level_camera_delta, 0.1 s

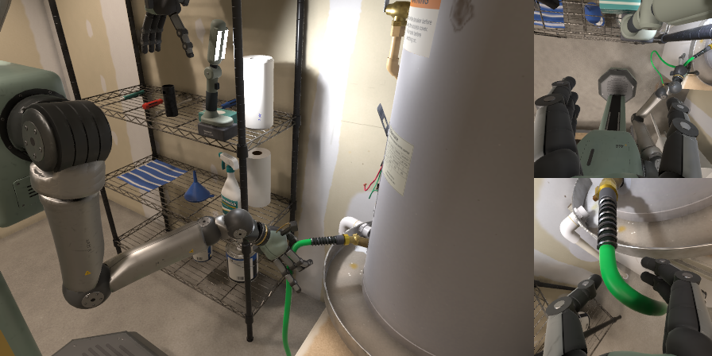R 92 672 767, 71 66 25, 12 24 -96, 57, tips 0 -41 145, 23 34 147, 0 34 146, -23 103 129. L -265 142 990, 0 100 0, 83 0 -55, 126, tips 0 76 145, 23 -74 147, 0 -74 147, -23 -74 147. Camera 1355, 0 48 88, 100 0 0

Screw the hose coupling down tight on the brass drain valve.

R497528496502499502490t500509499i500492499m500492499r500499501 L500500500500500500500
